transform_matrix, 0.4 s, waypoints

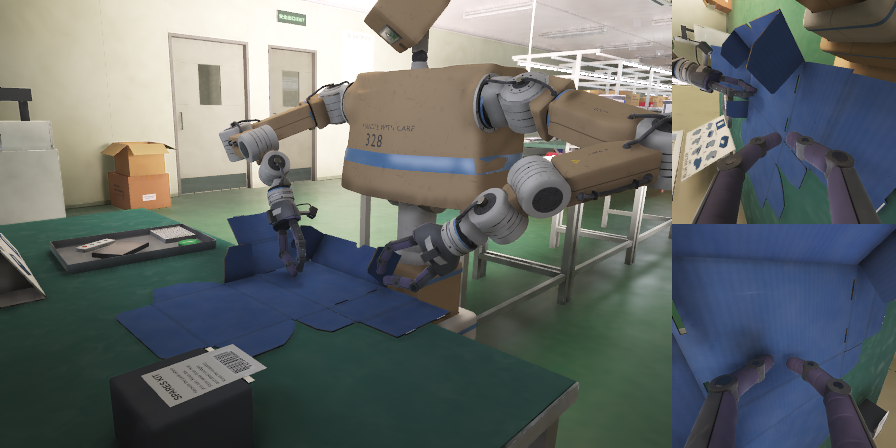R 353 -47 831, 12 51 -85, 10 85 52, 14, tips 0 -20 149, 0 11 147. L 329 197 873, 15 -81 -57, -26 53 -81, 4, tips 0 11 147, 0 -10 147. Base. Camera 950 749 1159, -65 -73 -23, -75 66 1
right matrix: -0.988 0.098 0.117 0.353 0.144 0.849 0.509 -0.047 -0.049 0.520 -0.853 0.831; gripper: 0.014; thumb: 0.000 -0.020 0.149; index: 0.000 0.011 0.147
left matrix: -0.954 -0.262 0.148 0.329 -0.270 0.526 -0.806 0.197 0.133 -0.809 -0.573 0.873; gripper: 0.004; thumb: 0.000 0.011 0.147; index: 0.000 -0.010 0.147
base: 0.000 0.000 0.000

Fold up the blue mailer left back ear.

right matrix: -1.000 0.013 -0.027 0.285 -0.001 0.882 0.472 -0.017 0.030 0.471 -0.881 0.836; gripper: 0.012; thumb: 0.000 -0.016 0.148; index: 0.000 0.010 0.147
left matrix: -0.659 -0.730 0.183 0.406 -0.550 0.301 -0.779 0.218 0.514 -0.614 -0.599 0.875
base: 0.000 0.000 -0.001
